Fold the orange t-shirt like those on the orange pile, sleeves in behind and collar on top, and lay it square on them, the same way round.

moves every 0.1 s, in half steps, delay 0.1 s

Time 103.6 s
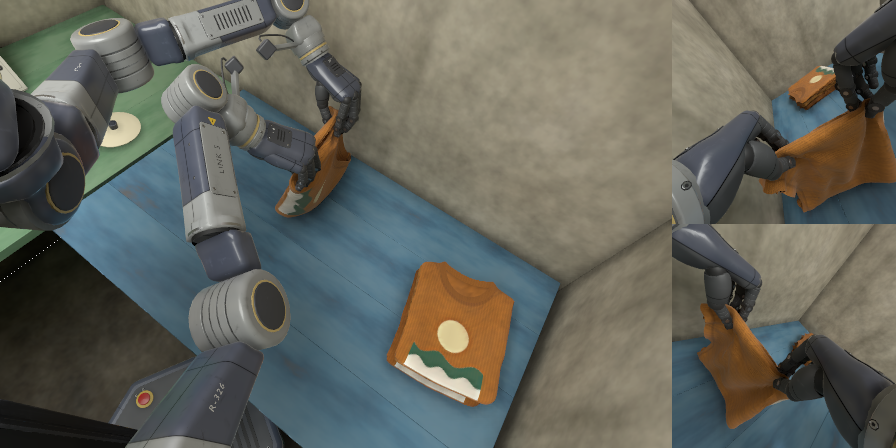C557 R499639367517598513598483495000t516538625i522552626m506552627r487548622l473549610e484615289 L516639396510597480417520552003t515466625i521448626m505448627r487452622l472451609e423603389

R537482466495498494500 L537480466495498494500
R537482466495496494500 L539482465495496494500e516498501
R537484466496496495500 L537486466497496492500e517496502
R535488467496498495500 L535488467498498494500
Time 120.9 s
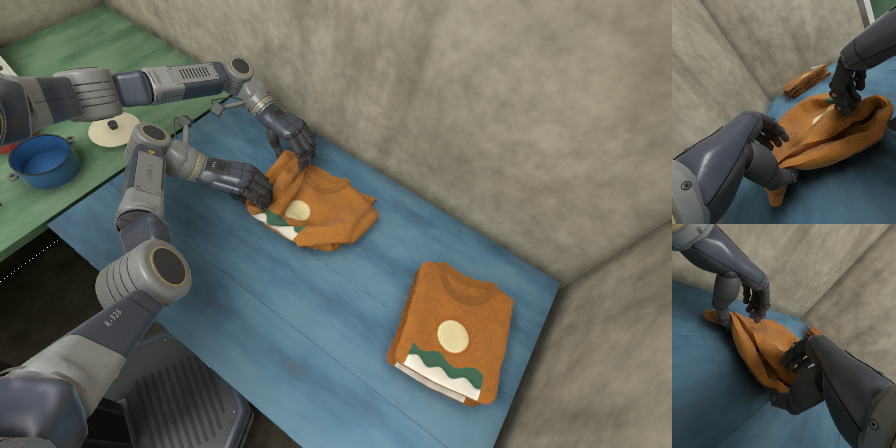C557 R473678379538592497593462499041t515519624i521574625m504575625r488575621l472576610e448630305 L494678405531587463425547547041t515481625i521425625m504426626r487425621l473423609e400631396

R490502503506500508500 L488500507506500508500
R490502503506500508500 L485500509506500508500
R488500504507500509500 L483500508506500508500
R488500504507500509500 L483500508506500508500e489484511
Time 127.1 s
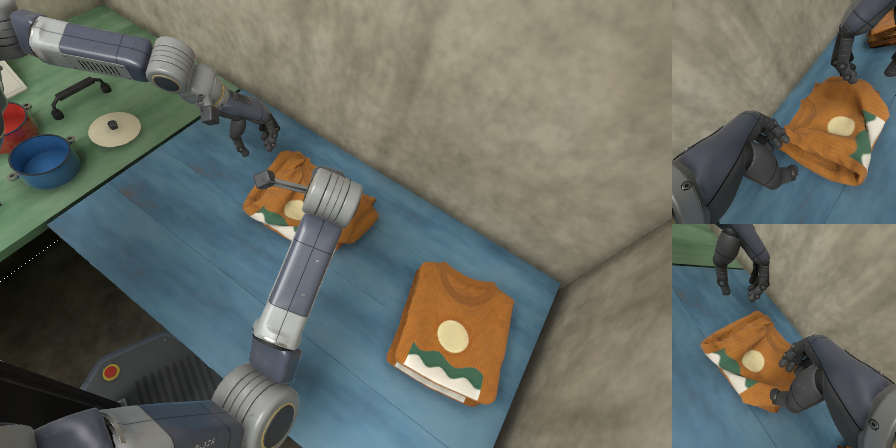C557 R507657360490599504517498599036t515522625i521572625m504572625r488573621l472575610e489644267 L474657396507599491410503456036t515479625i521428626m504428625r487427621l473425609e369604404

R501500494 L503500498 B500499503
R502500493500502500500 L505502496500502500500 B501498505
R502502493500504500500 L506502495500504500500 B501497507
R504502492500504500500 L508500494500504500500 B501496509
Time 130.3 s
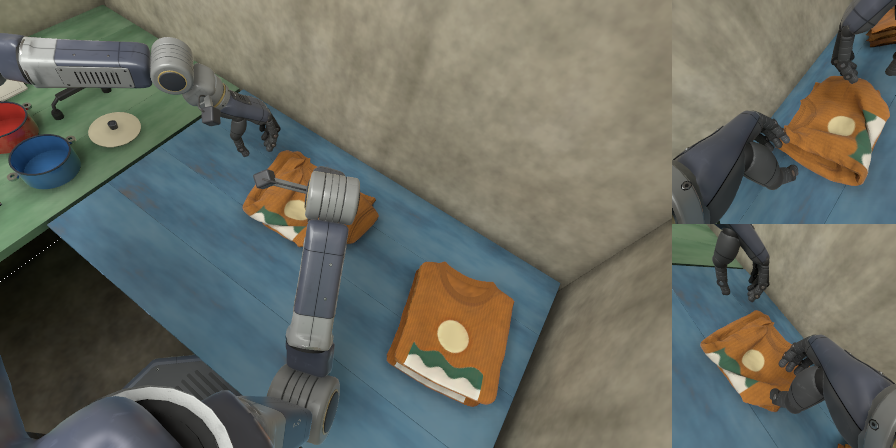C557 R507657359490599504518498598036t515522625i521572625m504572625r488573621l472575610e505654270 L475657396507599492410502456036t515479625i521428626m504428625r487427621l473425609e370603381

R502502493500502500500 L506502495 B501497507
R502502496500502500500 L503502498500502500500 B501497505
R502500496500502500500 B501498503
L502500499
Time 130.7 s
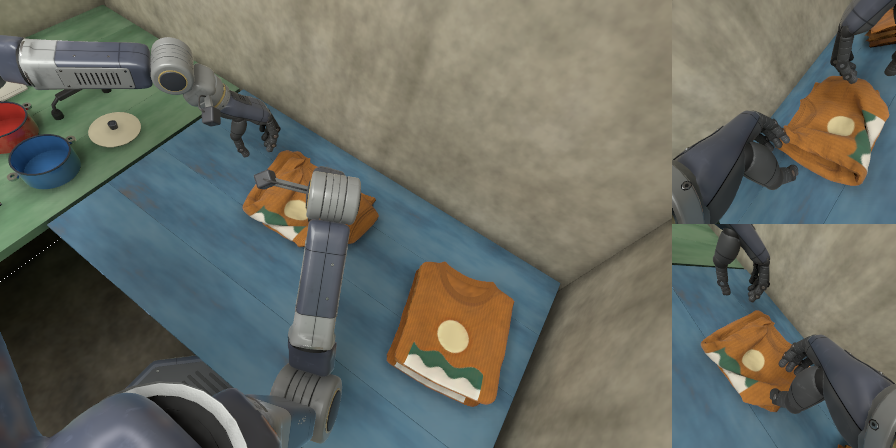C557 R507657359490599504517498599036t515522625i521572625m504572625r488573621l472575610e506655271 L475657396507599492410502456036t515479625i521428626m504428625r487427621l473425609e370603379

hold
hold
hold
R499502498
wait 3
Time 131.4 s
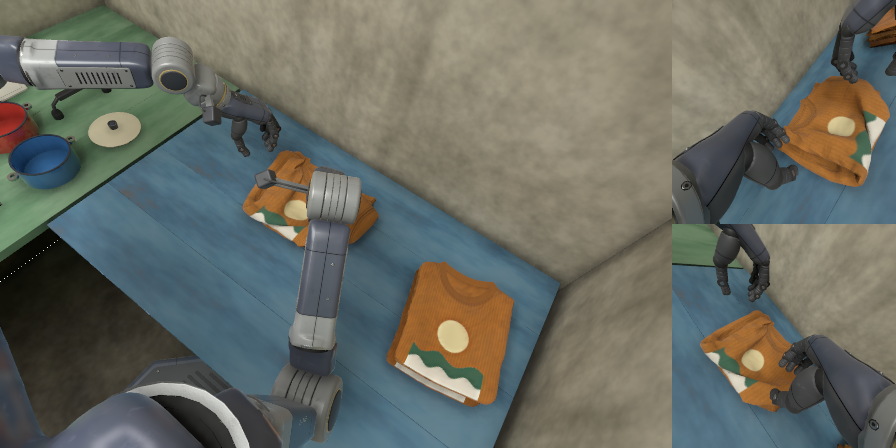C557 R507657359490599504517498598036t515522625i521572625m504572625r488573621l472575610e506655271 L475657396507599492410502456036t515479625i521428626m504428625r487427621l473425609e370603379

R508500501500494500500t500504500i500496500m500496500r500496500l500496500 L504500502500504500500t500501500i500499500m500499500r500499500l500499500
R519500505500488497500 L508502504503510500500
R525502509500486497500r500496500l500496500 L512504506503512500500
R527504509500484497500t500508499i500497500 L512504509503514500500
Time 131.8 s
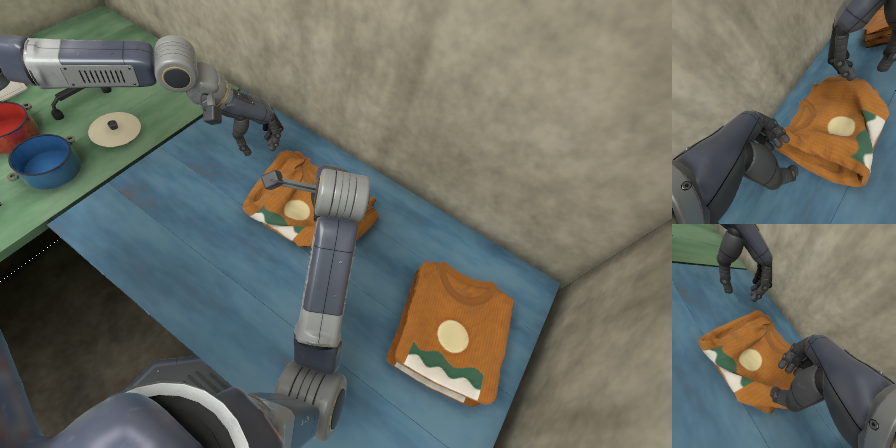C557 R510657360491600503511498599030t515525625i521569625m504569625r488570621l472572610e507654272 L476657397506600492408502460037t515479625i521427626m504427625r487426621l473425609e371603380

R530504509500480497500t500501500i500499500 L512504509501516502500
R531506511500478497500t500507499i500497500m500498500 L516506508501516502500
R535508513500478497500t500497500i501500500m500499500 L519508511504516502500
R535510513500478497500 L519510511504518502500
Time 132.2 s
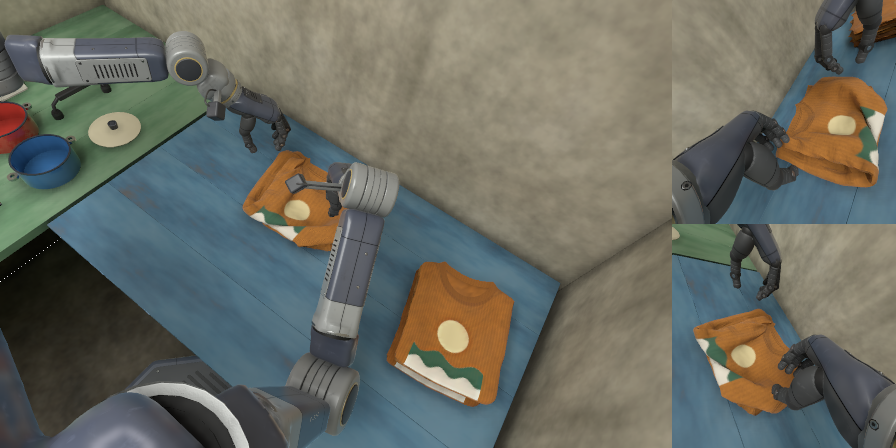C557 R517658363492600501496498600023t515530624i521567625m504567625r488568621l472571610e512651274 L479658399504600493404502471038t515480625i521427626m504427625r487426621l473425609e375604381

R537512515500476497500 L519514511503520500500
R538512513501476494500i500501500 L520514510503520500500
R538514513501476494500 L521516511504520502500
R537516515500474497500 L521518511504520502500e534504504
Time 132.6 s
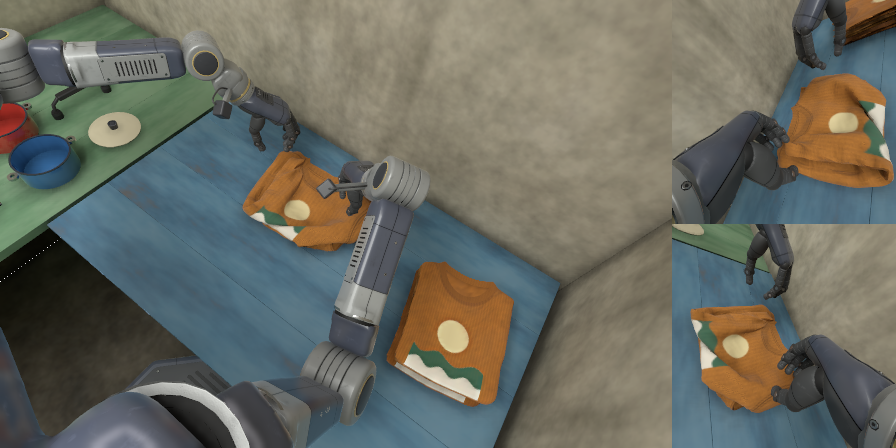C557 R525660366495600500478499598027t515526624i521567625m504567625r488568621l472571610e517647276 L484661402502600495401501486038t515480625i521427626m504427625r487426621l473425609e381607382

R535518513500474497500 L520518510504520502500
R535518513501476494500 L520518510504518502500
R533520513502478496500 L522520508503518500500
R530524512500480497500 L519522508503516500500
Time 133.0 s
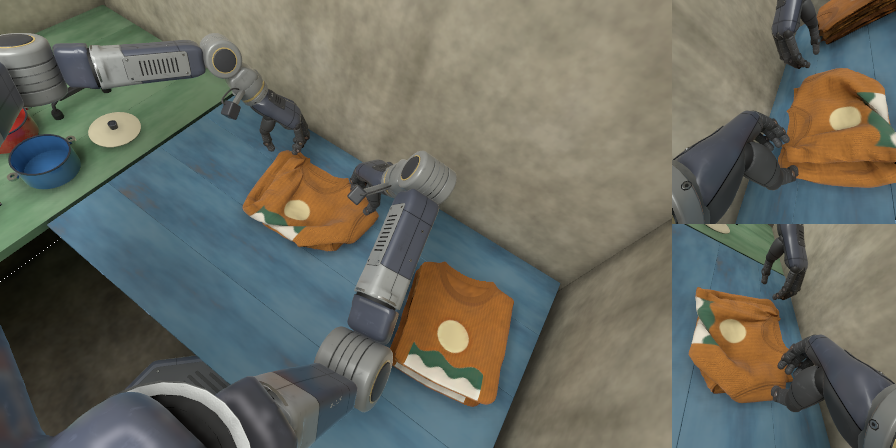C557 R532664369498600499462500592027t515526624i521568625m504567625r488568621l472571610e522641280 L488664405500600497400500499038t515480625i521427626m504427625r487426621l473425609e389608382

R529530511500480497500 L519524508503516500500
R525534509502482499500 L516528508504514499500
R523534507502484499500 L514526505502512499500
R518528506502488499500 L511522504502510499500
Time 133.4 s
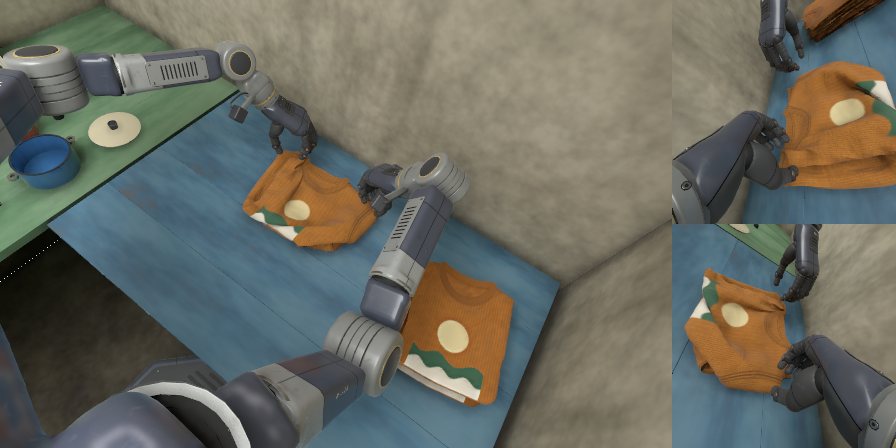C557 R539671372499600499447500585027t515526624i521568625m504567625r488568621l472571610e524636284 L493670407500600499401500512038t515480625i521427626m504427625r487426621l473425609e397612381

R508516504502494499500 L507516502
R502506499
hold
hold
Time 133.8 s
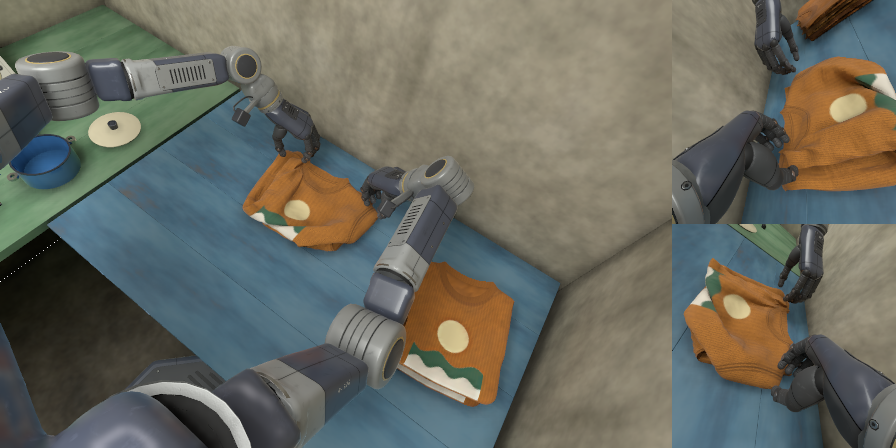C557 R541674373500600500443500582027t515526624i521568625m504567625r488568621l472571610e525634286 L494673408500600500401500516038t515480625i521427626m504427625r487426621l473425609e400613381

R499508498 L499504498
R498514497501500502500 L499510498501500502500
R496518495504498502500 L499514498
R498522494504500502500 L500516500
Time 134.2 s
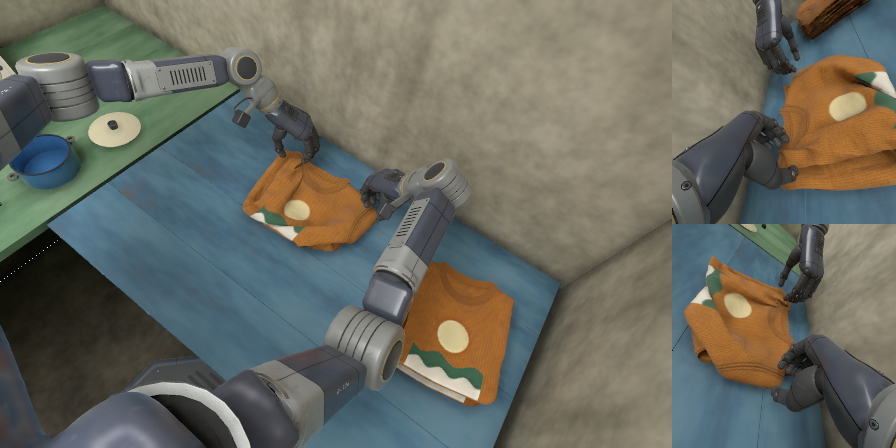C557 R541675373499600501443499582027t515526624i521568625m504567625r488568621l472571610e525635286 L494674408499600500401499516038t515480625i521427626m504427625r487426621l473425609e400614381

R496524495504500502500 L500518500501500502500
R496524495504500502500 L500518500
R496522495504500502500 L499518498500500503500
R496520495504500502500 L497518500
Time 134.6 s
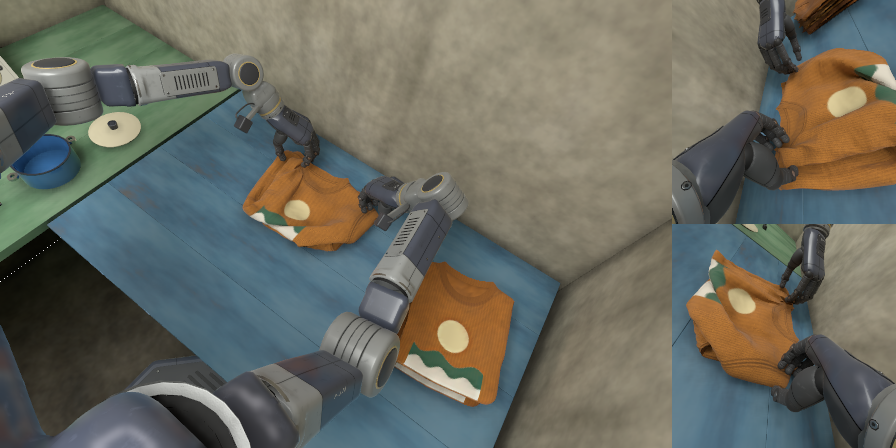C557 R541681372498600504443496582027t515526624i521568625m504567625r488568621l472571610e523637284 L494678408498600501401498516038t515480625i521427626m504427625r487426621l473424609e402615380

R496518495502500503500 L498518501e510500500
R496518495 L498518501501500502500
R498514497 L500514500
R499510498 L499512498
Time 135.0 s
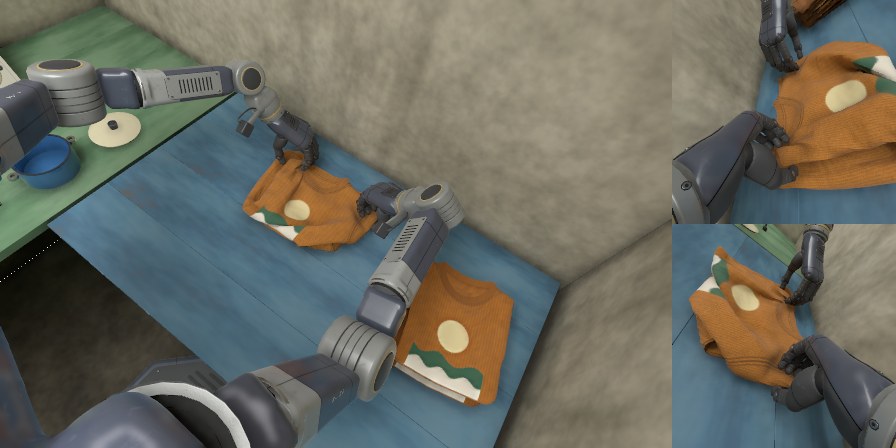C557 R540684372496600505443493582027t515526624i521568625m504567625r488568621l472571610e522639283 L494682408497600500401497516038t515480625i521427626m504427625r487426621l473425609e403616380

hold
R499504498
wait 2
R499504498502500499500l500499500 Lt500498500i500502500m500501500
R499504498504500502500t500504500i500497500m500496500r500496500l500495500 Lt500494500i500506500m500505500r500504500l500504500
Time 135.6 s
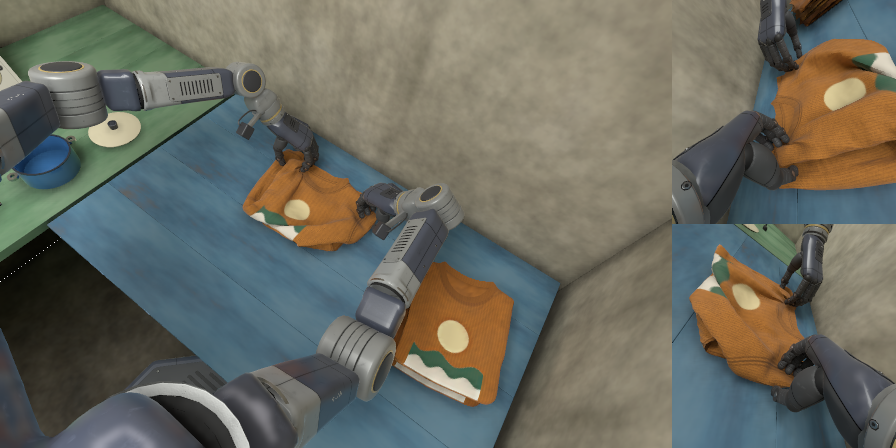C557 R540685372496600505443493582027t515526624i521568625m504567625r488568621l472571610e522639284 L494682408497600501401497516038t515480625i521427626m504427625r487426621l473425609e404616379

R500504497505500504500
R499504498i500497500m500496500r500496500l500494500 L497502500t500495500i500506500m500505500r500504500l500504500
R496504501501500502500t500504500i500496500m500496500r500496500l500494500 L494502499t500495500i500506500m500505500r500504500l500505500
R495504504t500504500m500496500r500496500l500494500 L494502499t500495500i500506500m500505500r500504500l500505500
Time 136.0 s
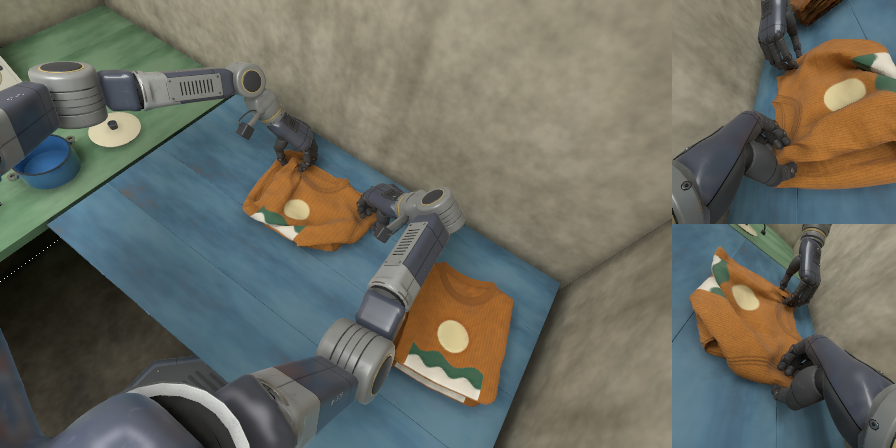C557 R540685372494600508443490582021t515528624i521565625m504564625r488565621l472566610e522639283 L494682408497600501401497516027t515474625i521433626m504431625r487430621l473428609e404616379

R495504504t500504500i500496500m500496500r500496500l500494500 L493502501t500495500i500507500m500505500r500504500l500505500
R495504504t500504500i500496500m500496500r500496500l501493500 L493500501t500496500i500507500m500505500r500504500l500505500
R495504504t500504500i500496500m500496500r500496500l501493500 L493500501t500495500i500507500m500505500r500504500l500505500
Rt500505500i500496500m500496500r500496500l500493499 L493502501t500495500i500507499m500505500r500504500l500505500
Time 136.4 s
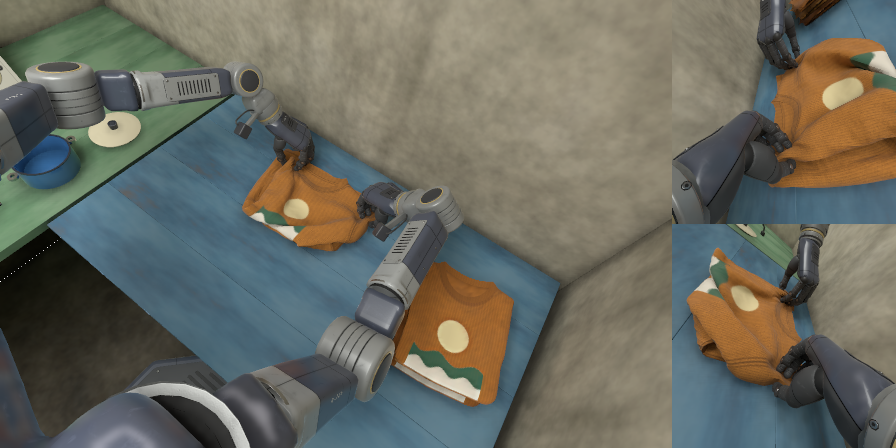C557 R539685373494599508443490582013t515532624i521561625m504559625r488560621l472558610e522639284 L492683409497600501401497516015t515469625i521440626m504437625r487435621l472434609e402616379

R496504501t500505500i500496500m500496500r500496500l500494499 L493502498t500495500i500508499m500505500r500504500l500506500
R495504504t500505500i500496500m500495500r500496500 L493500498t500495500i500507499m500506500r500504500l500506500
Rt500505500i500496500m500495500r500496500l500497500 L493500501t500495499i500506499m500506499r500504500l500506500
R497504502t500506499i500496500m500495500r500495500 L493502501t500493499i499506498m500506499r500504500l500506500
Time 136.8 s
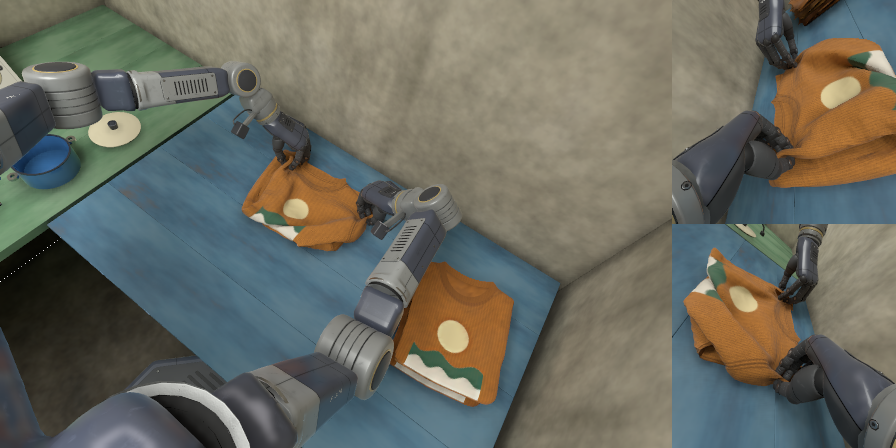C557 R539685374494599509443489582004t515536625i521556625m504554625r488555621l472550609e521639284 L491682409497600501401497516004t515464625i522447626m504443626r487440621l472441609e401617379

R497504502t500508499i500495500m500494499r500495500 L493502501m500506499r500504500l500506500
Rt500504499i500495500m500494499r500495500 L493502501t500498499i499503499r500504500l500506500
Ri500494499 L493502501i500502499m500506499r500505500
R498506497t500507498i499497499m500497499 Lt500495499m500503499r500506500
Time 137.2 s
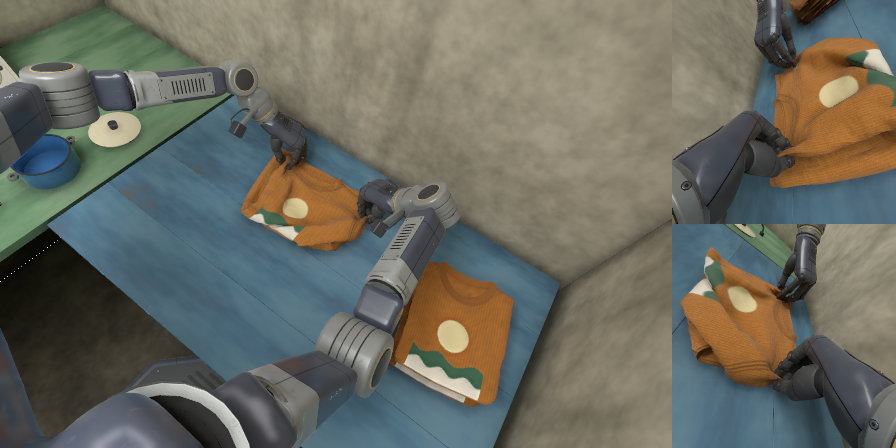C557 R538684375494599509443489582002t515536626i522553626m504551626r488549622l472549609e521638285 L490683409497600501401497516002t515464625i521447626m504447626r487445621l472449610e400617379

Rt501521493i499491496m501495497 Lt501481494i499509496m500505497r500507500
Rt503534486i498485493m501491495 Lt503469487i498516493m500508495
Rt505542479i498479490m501488493 Lt504462480i497521490m501511493
Lm501511494
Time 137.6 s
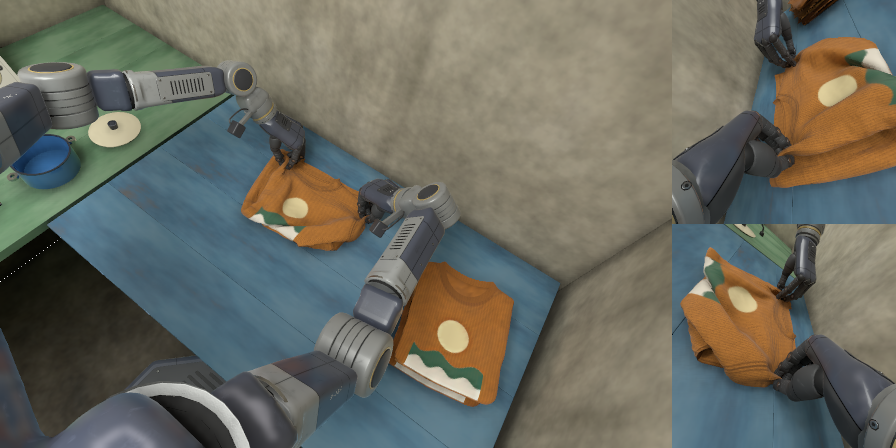C557 R538684375494599509443489582000t515537625i522552626m504551626r488547622l472548609e521639285 L489683409497600501401497516000t515462625i521447626m503447626r487452622l472451610e400617379

Ri498479490
Lt504464481
Ri498478490
hold
R499506498
hold
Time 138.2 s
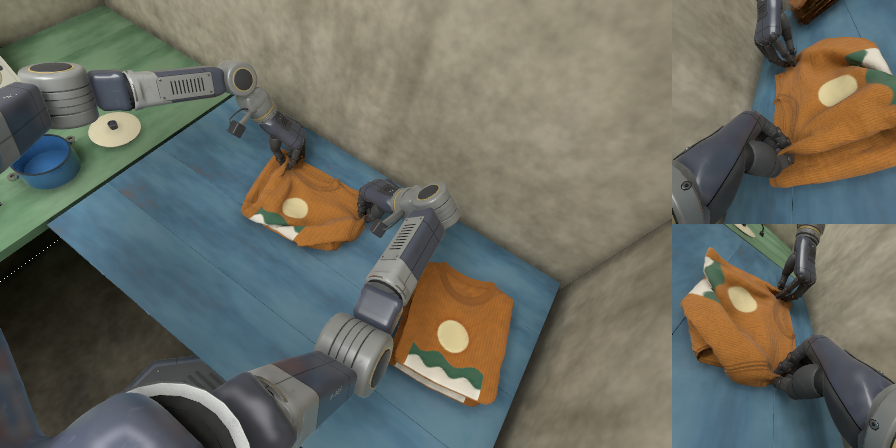C557 R538684375494599509443489582000t516539625i522553626m502549625r488547621l472548609e521639285 L489683409497600501401497516000t516461625i523446626m503447626r487453621l472451610e400617379

R498502497 L498496497
R495494494500500497500 L496490495502500499500
R495486491502500496500 L495486494503500498500
R495480491502500496500m503490495 L494482492503500498500
R494476492502500496500t503537480 L494478492505500496500i496522490
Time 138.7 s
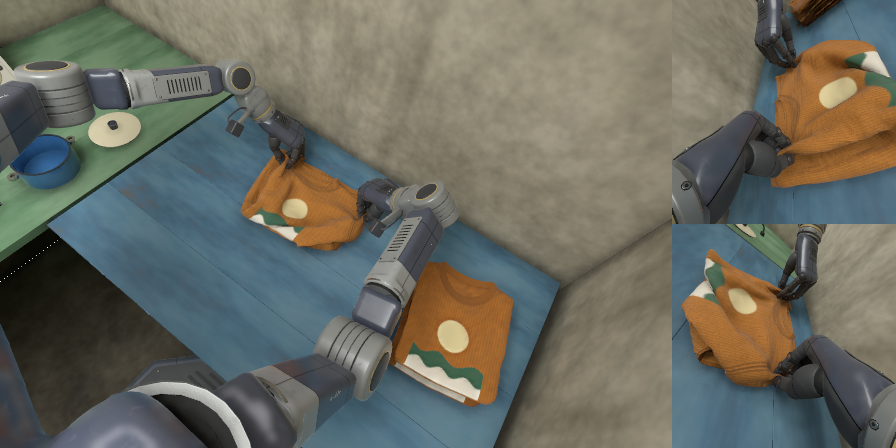C557 R538683374495599509443490582000t517540625i523554627m502548625r488547621l472548609e521640283 L489681408498600502401497516000t516461625i523446626m503447626r487453621l472451610e397617380

R494472492504500495500 L494476492505500496500
R494472492 L494476492505500496500e482484506
R493472491502500496500 L494474492503500498500e482482506
R494474492504500495500 L494476492504500499500
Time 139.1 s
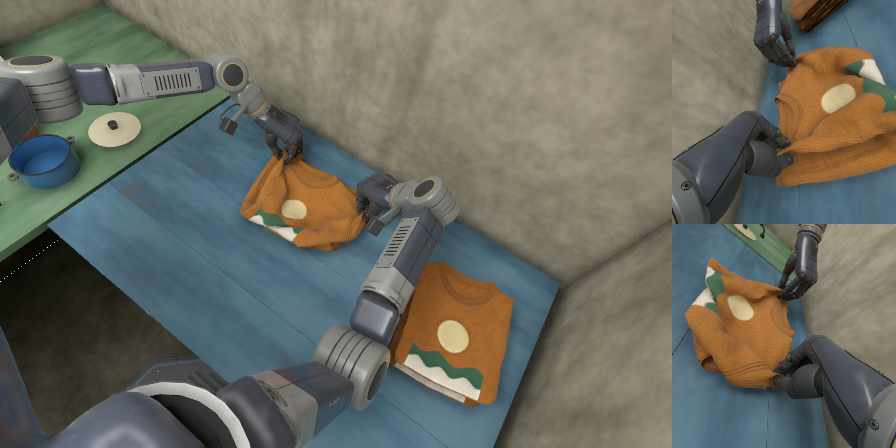C557 R536677373498599511443490582000t517541625i523554627m505549626r488547621l472548609e521642281 L488675407500600505401500516000t515461625i522446626m503447626r487453621l472451610e393614380

R495476491 L494478492506500498500
R495478491503500498500 L494480492
R495482494503500498500 L495484494503500498500
R496488495 L496490495
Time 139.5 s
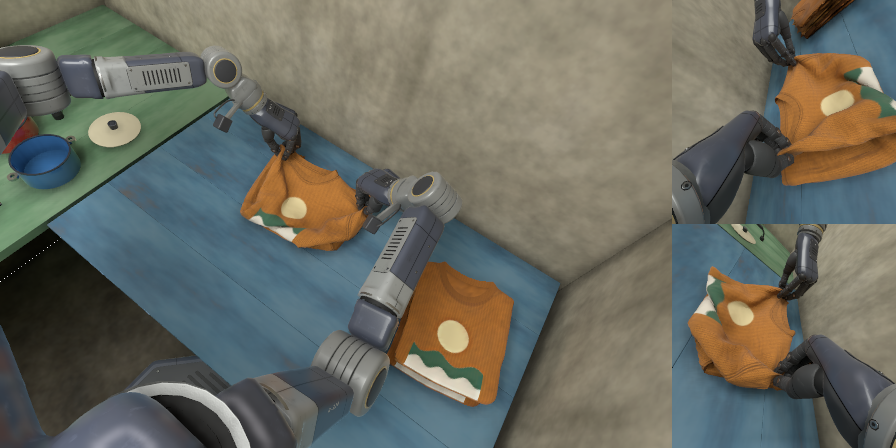C557 R536671371501599514443490581000t517541625i523554627m505549626r488547621l472548609e520643279 L487670406502600508401501516000t515461625i522446626m503447626r487453621l472451610e389612381

hold
hold
hold
hold
R495492494502500496500e503502490 L495492494503500498500
